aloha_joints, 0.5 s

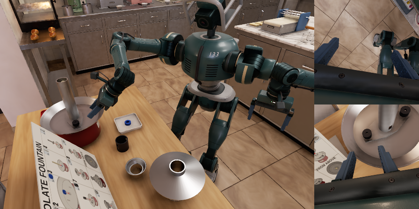R joints 111 24 -111 78 -114 91 101, 630 -242 183, 46 -55 -70, -76 -65 1, 47. L joints 147 93 -124 133 -76 108 -137, 279 359 151, 0 0 -100, 0 -100 0, 110. Torso joints 291. Base. Camera 1003 349 668, -66 -47 -58, -56 83 -2
[2.566, 1.627, -2.165, 2.327, -1.325, 1.887, -2.385, 1.00, 1.930, 0.426, -1.941, 1.367, -1.992, 1.588, 1.768, 0.43, 0.291, 0.000, 0.000, 0.000]

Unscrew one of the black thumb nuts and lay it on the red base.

[2.566, 1.627, -2.165, 2.327, -1.325, 1.887, -2.385, 1.00, 1.781, 0.188, -1.957, 0.781, -1.955, 1.660, 1.786, 0.43, 0.291, 0.000, 0.000, 0.000]
